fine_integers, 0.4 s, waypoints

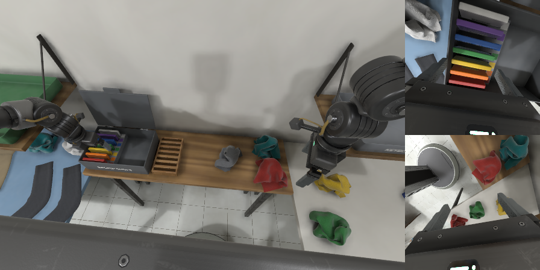R 380 -270 302, 0 0 -100, 94 -34 0, 110. L 490 529 99, 17 0 -99, 0 -100 0, 110. Base. Head 6 54. Camera 122 8 779, 58 6 -81, 10 -99 0
37980,-26968,30224,-25756,-17980,-52,11000,48985,52949,9851,31275,58,2705,11000,0,0,0,1004,9512

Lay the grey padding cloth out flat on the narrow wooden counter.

38003,-26984,30214,-25754,-17979,-51,11000,48742,52257,12009,31276,59,2698,11000,1,1,-1,1005,9510
